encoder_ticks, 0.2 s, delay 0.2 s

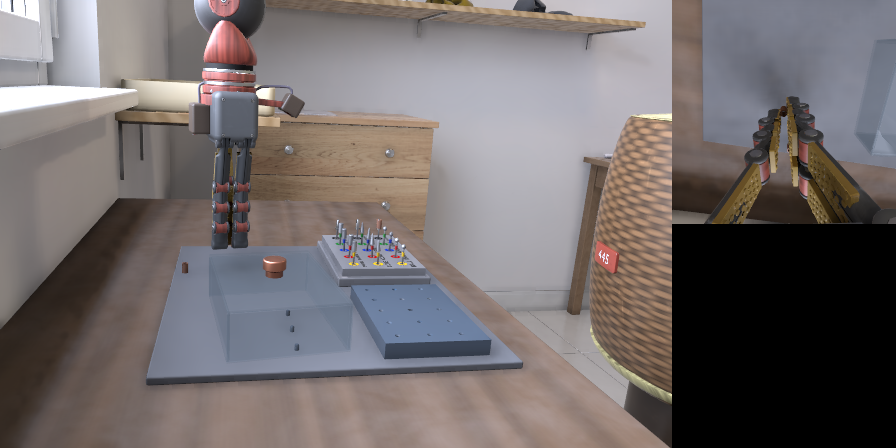R joints -2 40 30 70 0 39 -22, 701 27 56, 0 0 -100, -42 91 0, 6. Torso joints 254. Camera 546 726 251, 2 -97 -24, -100 -4 6
2021,2507,2391,2845,2044,2493,1794,6,254

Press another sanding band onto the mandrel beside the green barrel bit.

2067,2382,2427,2965,2048,2466,1746,0,254
